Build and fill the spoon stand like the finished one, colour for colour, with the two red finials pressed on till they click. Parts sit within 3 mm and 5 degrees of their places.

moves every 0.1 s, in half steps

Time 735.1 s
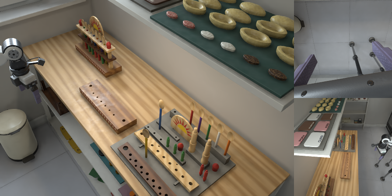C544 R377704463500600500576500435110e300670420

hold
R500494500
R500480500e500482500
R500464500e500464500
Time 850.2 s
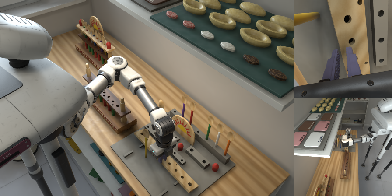C544 R518765424500600500579500561022e466693497

R512482508500500500540
R510484507500500500540
R506490505500500500533
R503494503
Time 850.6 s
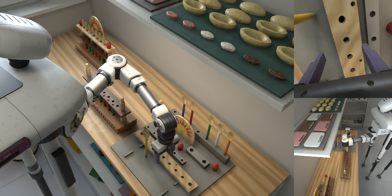C544 R520763426500600500579500561076e466691497

hold
hold
hold
R502500501500502500460
R504500500500504500460
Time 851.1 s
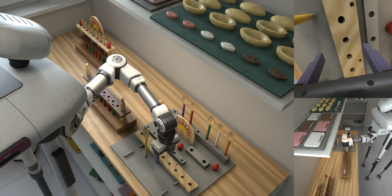C544 R520762426500600500580500561076e466691497

R504500500500502500460
hold
R500500500500500500460
R498500499500500500460
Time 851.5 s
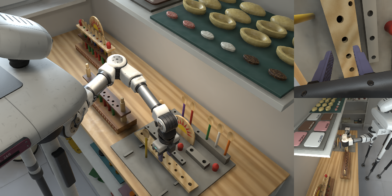C544 R520762426500600500580500560036e466691497

R500500500500500500461
hold
hold
hold
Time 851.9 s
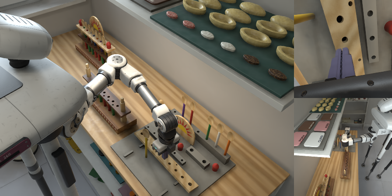C544 R520762426500600500580500560000e466691497

hold
hold
R494508493
R490516487e505516498
R490522487
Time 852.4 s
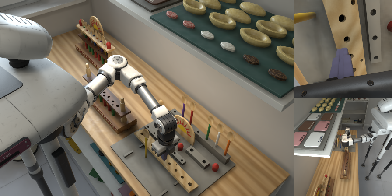C544 R519764424500600500580499560000e466692497

R494522493
R496520498
R498518499
R500516500
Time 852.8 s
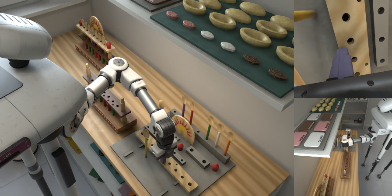C544 R518768424500600500580499560000e467695497

R500514500
hold
hold
R496510498
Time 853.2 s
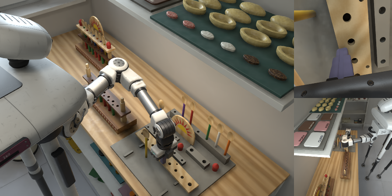C544 R518769423501600500580499560000e467695497

R494510495
R490510493
R490510493
R490510493
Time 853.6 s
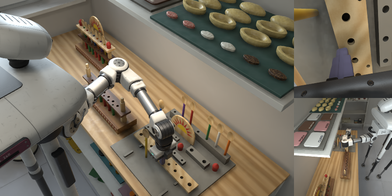C544 R517769422501600500580499560000e467695497

R490510493
R493510497
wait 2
R498504499
R500498500499500502540
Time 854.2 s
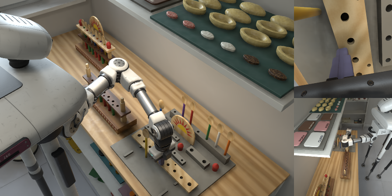C544 R516769422501600500580499560000e467695496

R502490501499500502540
R503484503500500500540
R506480516500498500540
R507478529500496500540
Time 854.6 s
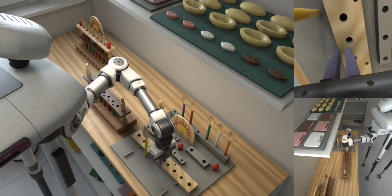C544 R517766423500600500580500560019e466693497

R508480532500494500540
R506486527500496500540
R505490518500498500529
R504494511500498500500
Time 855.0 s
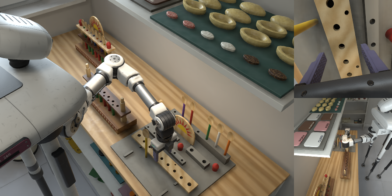C544 R518763428500600500578500563076e463691499

hold
hold
hold
R498510499
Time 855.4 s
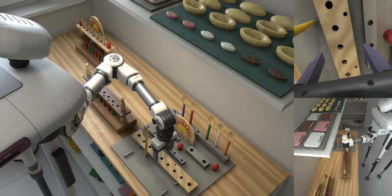C544 R518762429500600500577500563077e462691499

R498522499
R498532499
R498538499
R500534500
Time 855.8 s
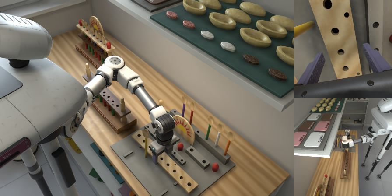C544 R518769429500600500577500563077e463694499

R500528500
R500518500
R500510500
hold
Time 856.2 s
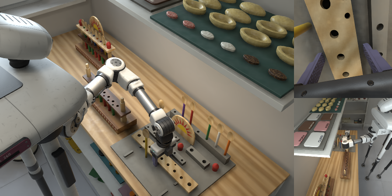C544 R518772429500600500577500563077e463696499

hold
R500500500500500500460
R500500500500500500460
R500500500500500500460
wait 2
R500500500500500500460
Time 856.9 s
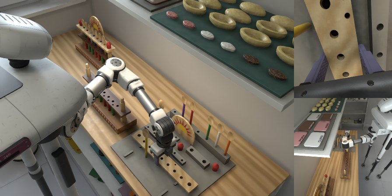C544 R518772429500600500577500563058e463696499

R500500500500500500490
R500500500500500500490
R500500500500500500490
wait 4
R501480503
R505458504
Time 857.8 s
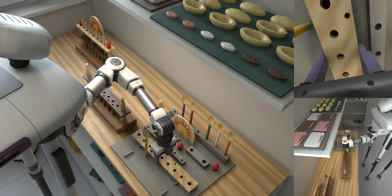C544 R518770429500600500577500563058e463695499

R519434517
R530420531e489464504
R528410554e470460513
R511410573e449460521
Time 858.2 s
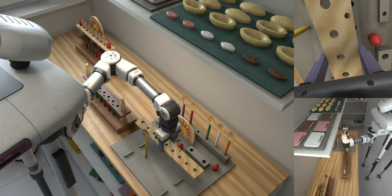C544 R523753438500600500577500563058e460688500

R485414583
R459422582500502500500
R442430581
R435434581
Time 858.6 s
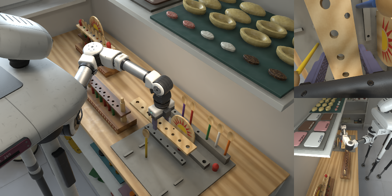C544 R514737455501600500578500562058e441680505

R428442582
R424448582
R419456582
R418462581501502503500
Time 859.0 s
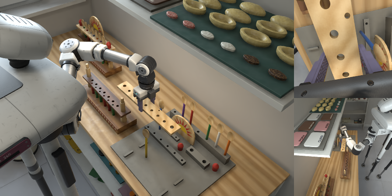C544 R498727472501600500578500562058e417676507

R417468583
R419470584e394514483
R416478585500500500500e391506473
R412488583e391484460
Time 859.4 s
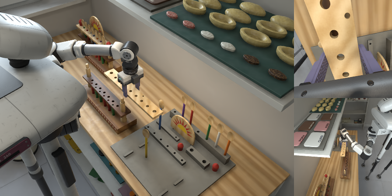C544 R480722489500600500579500561058e394678502

R409498582e395490455
R408502579
R408506579e417506454
R409506576e424486449
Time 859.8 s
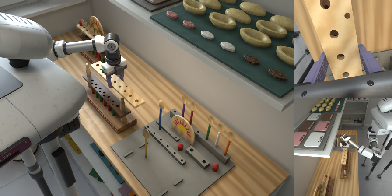C544 R460722506500600500579500561058e374678493

R418508566502502501500e438486453
R430510554e455502464
R449512541e470514478
R465510530
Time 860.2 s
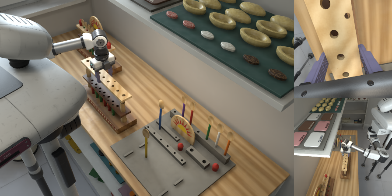C544 R447725516500600500580500560058e363678485

R483508514
R494502504
hold
hold
R500504500
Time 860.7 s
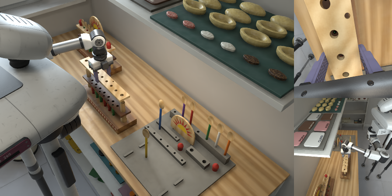C544 R445725517500600501580500560058e362679484

R500510500499500502500
R500514500
R500512500
R501514498
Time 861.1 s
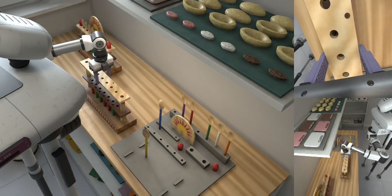C544 R445728517499600500580501560058e362680484

R501518498
R500522500
R500522500
R500518500
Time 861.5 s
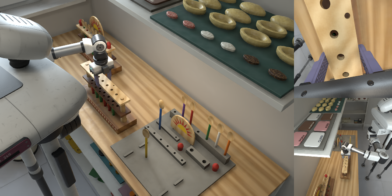C544 R445732517499600500580501560058e362682484

R500514500
R500508500
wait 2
R500502500500500500511
hold
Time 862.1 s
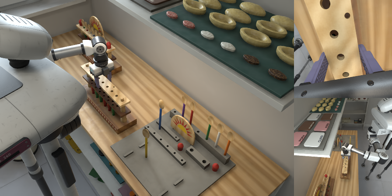C544 R445734517500600500580500560058e362683484

hold
hold
hold
hold
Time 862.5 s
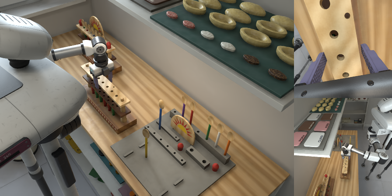C544 R445735517499600500580500560069e362683484

R500488500
R500468500
R508450493500498500479
R522440479500496500500
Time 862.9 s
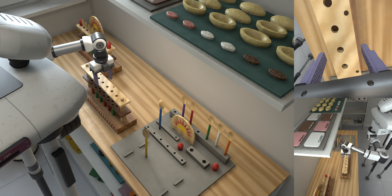C544 R447727516499600500579500561069e362680484

R545448459500492500500
R568468436500488500500
R583486421500486500500
R590494415500484500500
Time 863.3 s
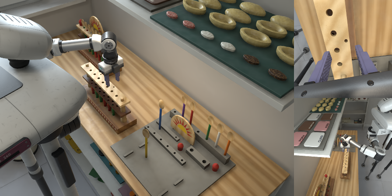C544 R461721503499600501573500568048e371673489

R590500415498482499500
R590504415498480499500
R589510415498478499500
R590516415501476498500
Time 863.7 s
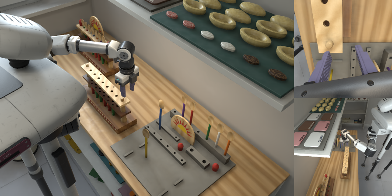C544 R480722485499600500562501578048e388666497

R590520415501476498500
R588524417500474500500
R588528417498474499500e624508522
R589528419499474497500e627528520
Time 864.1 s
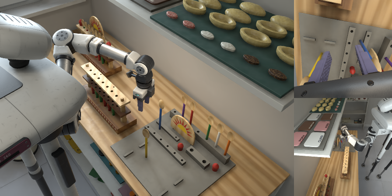C544 R499728468499600500547501588048e413663503

R592530421499474497500
R593530423500474500500
R593530423500474500500
R594528426501474498500
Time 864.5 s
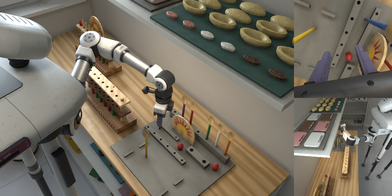C544 R519734452499600500530500596048e441665502

R596528427501474498500
R596528427499474497500
R596530427499476497500
R597530430501476498500
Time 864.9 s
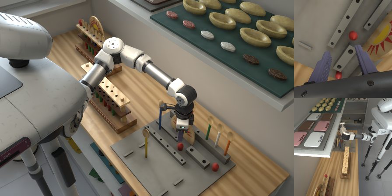C544 R539740436499600500512500599048e466667493

R599530430500478500500
R598530432500478500500
R599534435499480497500
R600540442499482497500
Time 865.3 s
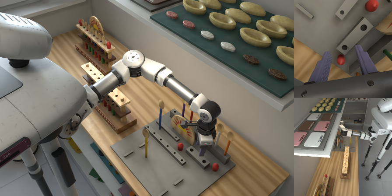C544 R560747422499600500496500600048e487672478

R592548456501486498500
R580554477501488498500
R562552495501490498500
R544544504
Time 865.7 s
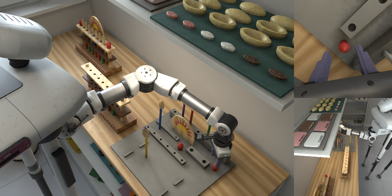C544 R575757417499600500488500599048e499681465

R524528504499498497500
R512512503
R503504503
hold
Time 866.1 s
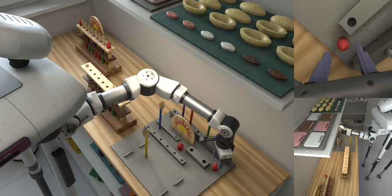C544 R577760418500600500488500599048e500684463

R499500502
R500506500
R498516499500498500500
R497530501
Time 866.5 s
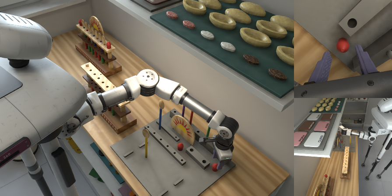C544 R577762418500600500487501599048e500685463

R499542502
R500546500
R501540498
R500526500
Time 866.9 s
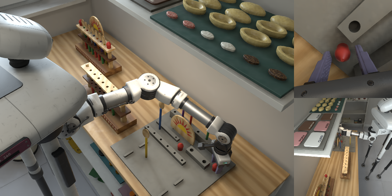C544 R577771418500600500487500599048e501690463

R500516500
R500508500
hold
hold
R500498500500500500460
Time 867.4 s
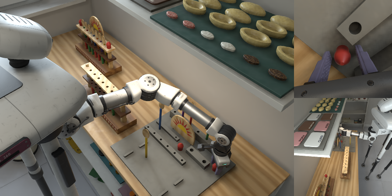C544 R577772418500600500487500599048e501691462

R500498500500500500460
R500500500500500500460
hold
R500500500500500500460
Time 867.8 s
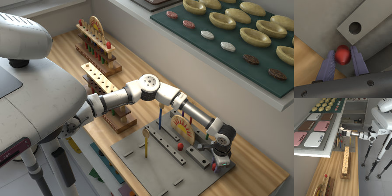C544 R577772418500600500487500599029e501691462

R500500500500500500470
hold
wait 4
R500480500
R500458500
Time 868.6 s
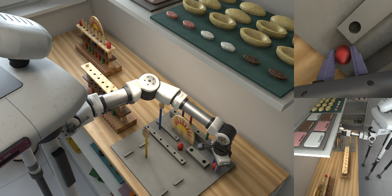C544 R577770418500600500487500599029e501690463

R500442500
R497440501
R497438501
R491436505500502500500
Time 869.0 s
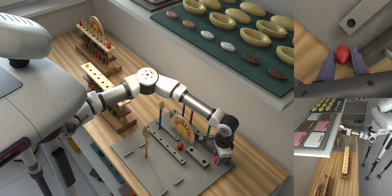C544 R577757418500600500487500599029e500683464

R470430517500508500500
R445424535500512500500
R423430555499514502500
R413440568499516502500
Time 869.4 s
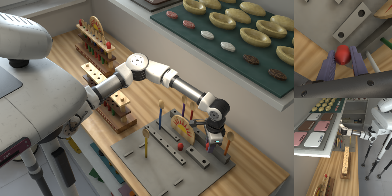C544 R564742426501600500496500600029e491673474

R407450575499518502500
R407454575501518503500
R405456576501520503500
R405458576499522502500
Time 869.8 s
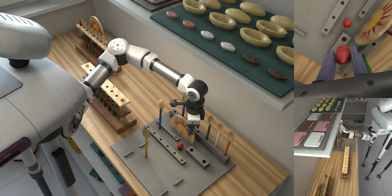C544 R545732442501600500510500600029e471665489

R403458575499524502500
R403458575499524502500e388488549
R403460575500526500500e382494544
R403464575500526500500e379498536
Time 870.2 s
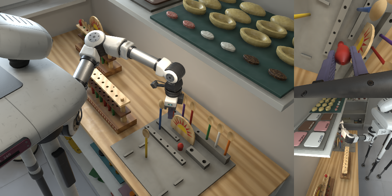C544 R524724457501600500528500596029e447662499

R402468577499528502500
R402472581499528502500
R405480585499528502500
R407486590501528503500
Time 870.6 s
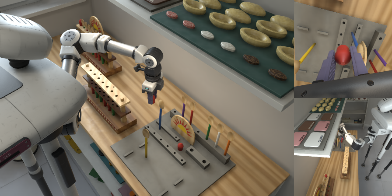C544 R504719474500600500546500589029e421663503

R409492591501528503500
R409494591500528500500
R409496591500526500500
R408498593500526500500
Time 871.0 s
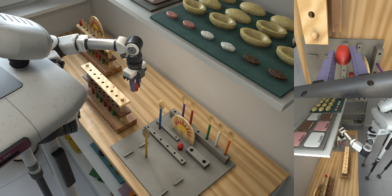C544 R485717493500600500563500578029e397670502

R409500591500526500500
R408500588500526500500e414512466
R406500587501526503500e419494460
R406502587502526501500e428504461
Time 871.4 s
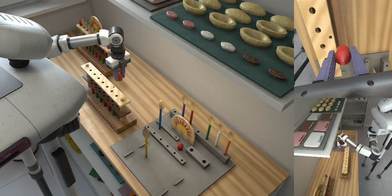C544 R465717511500600500576500565029e379673495

R407504586502524501500e439514466
R407504586500524500500e445490460
R406504587501522503500e454484462
R404504587502520501500
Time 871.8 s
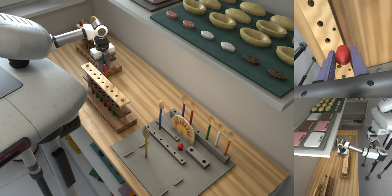C544 R445718529500600500586500551029e367673487

R405506585502520501500
R408508584500518500500
R416512574500514500500
R428514562502510501500
